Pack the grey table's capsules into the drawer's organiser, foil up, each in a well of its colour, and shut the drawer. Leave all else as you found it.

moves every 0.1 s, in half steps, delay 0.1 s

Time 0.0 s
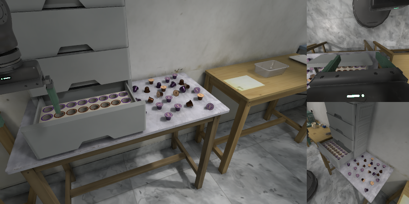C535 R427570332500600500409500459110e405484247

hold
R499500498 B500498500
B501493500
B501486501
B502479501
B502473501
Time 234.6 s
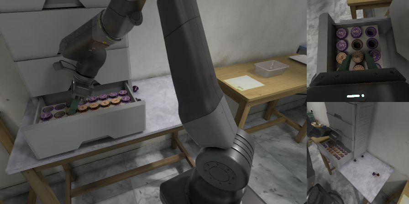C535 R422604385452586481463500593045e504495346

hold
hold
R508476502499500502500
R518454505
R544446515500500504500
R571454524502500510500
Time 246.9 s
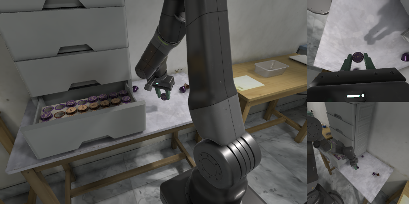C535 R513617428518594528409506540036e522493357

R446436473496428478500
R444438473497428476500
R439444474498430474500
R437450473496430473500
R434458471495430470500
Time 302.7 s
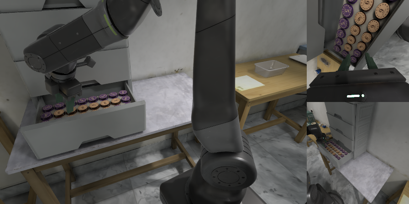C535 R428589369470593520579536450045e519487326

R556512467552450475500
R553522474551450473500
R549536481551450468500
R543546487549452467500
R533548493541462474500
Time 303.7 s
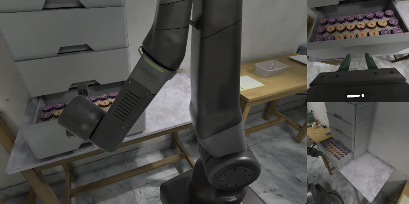C535 R449605361475572565593500536045e515488320

hold
hold
hold
R499500502
hold
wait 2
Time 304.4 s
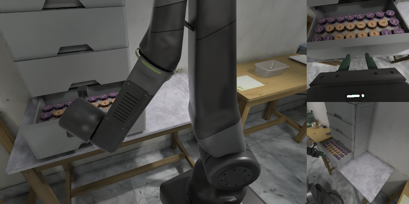C535 R448606361475572565593500536045e514489320

R499498511500498500500
R496498520498498499500
R495498522
R493498521
R490498527
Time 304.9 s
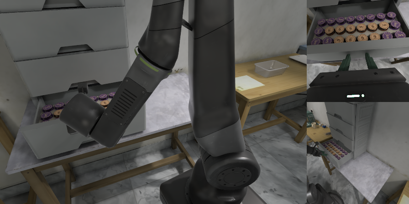C535 R447605365475572564593500537045e513489322

R487498536
R483498545
R480500555
R475500564
R472500569
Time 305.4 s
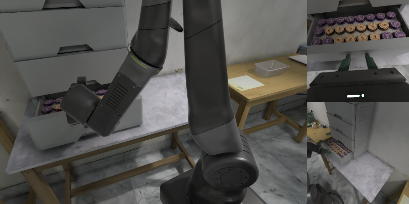C535 R443605377475572564593500537046e509490327

R471500575
R470498577
R471498575
R471498571
R475498564
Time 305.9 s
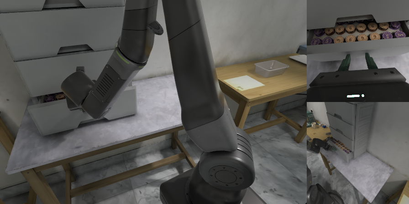C535 R435605396475573564593500536046e503494336

R477500556
R481498544
R486498535
R489498528
R490498522
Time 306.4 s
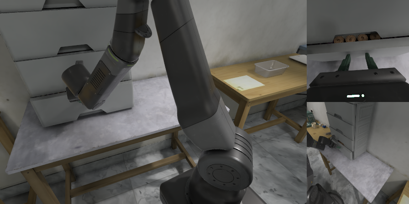C535 R431605407475573564593500536046e500496342

R492498519
R494498515
R494498511
R495498509
R496498507
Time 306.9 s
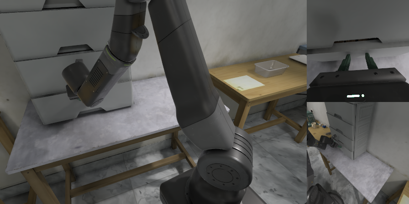C535 R430605410475573564593500536046e499497343

R496498507
hold
R497498505
R497498505
R497498505
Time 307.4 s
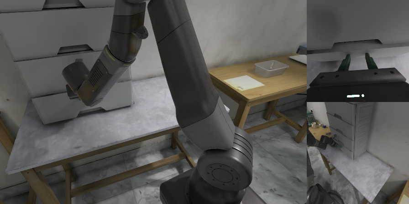C535 R429605410475573564593500536046e499497343

R497498505
R497498505
hold
R497498505
hold
R496498507
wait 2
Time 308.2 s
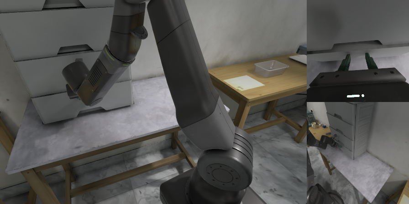C535 R429605411475573564593500536046e498497344

R503492490
R510482473502498501540
R521474452502498501540
R527468437499500502540
R531464426499500502540
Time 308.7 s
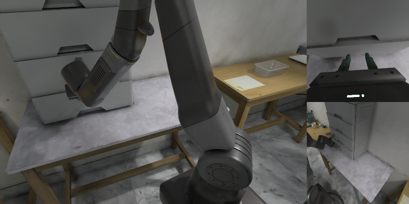C535 R432602404474572564593500537048e502495340

R533462422500500500540
R531464428501500498529
R529468438
R523476453
R516482466
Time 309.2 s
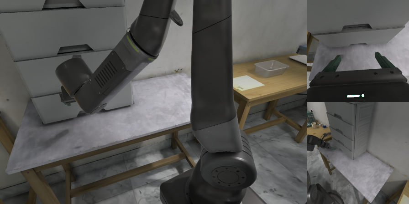C535 R440592384474572565593500537110e518487327

R508492481
R503496495
R502500501
hold
hold
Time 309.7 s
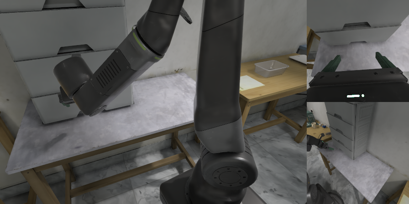C535 R441591381474572564593500537110e520487325

hold
hold
hold
hold
hold
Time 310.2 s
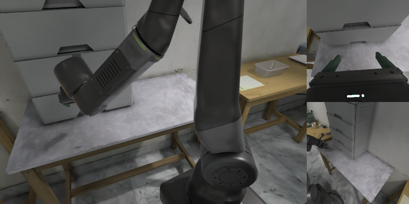C535 R441591381474572564593500537110e520487326

done
